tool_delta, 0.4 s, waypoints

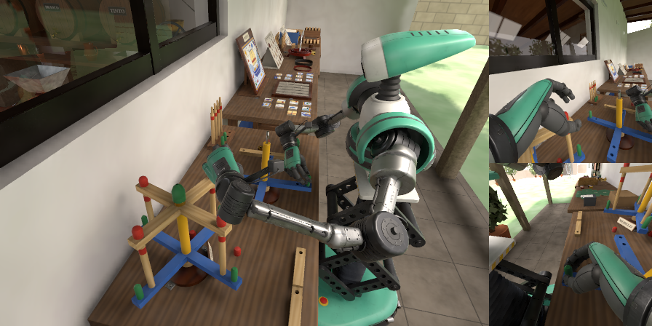R 263 664 886, 59 76 -27, -38 -3 -92, 10, tips 14 35 123, 24 60 125, 6 60 124, -10 43 56, -22 42 51. L -19 418 612, 17 65 74, 56 56 -62, 46, tips 15 -17 124, 24 -77 126, 6 -78 125, -10 -40 66, -22 -39 59. Base. Camera 774, 1 56 83, 100 -2 0

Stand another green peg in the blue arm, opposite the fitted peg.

R498500502500501500490t501512497i498493498m500494498r501499500l501499500 L500500501500500500499r500500500l500500500 B500500500
